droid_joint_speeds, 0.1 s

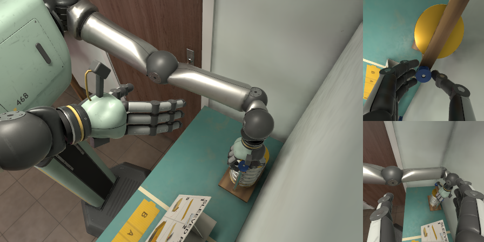R joints 73 49 -42 134 -62 -2 -171, 472 1 646, 35 82 -45, 93 -33 12, 126, tips 0 -75 145, 23 74 147, 0 74 147, -23 74 147. L joints 62 -4 -3 29 -66 -89 -104, 705 107 281, 2 0 -100, 100 8 2, 31, tips 0 25 145, 23 -18 146, 0 -24 147, -23 -20 146. Torso joints 923. Base. Camera 657 -249 988, -25 53 -81, 94 35 -6

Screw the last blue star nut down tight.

[0.01, -0.01, -0.01, 0.00, 0.00, -0.01, 0.01, 0.00, 0.000, 0.000, 0.000, 0.000, 0.000, 0.000, 0.000, 0.000, 0.000, 0.000, 0.000, 0.000, 0.16, 0.07, -0.26, -0.28, -0.10, 0.31, -1.08, 0.77, 0.000, 0.015, 0.012, 0.000, 0.000, 0.000, 0.000, -0.009, -0.011, 0.000, -0.012, 0.000, 0.000, 0.000, 0.000, 0.00]
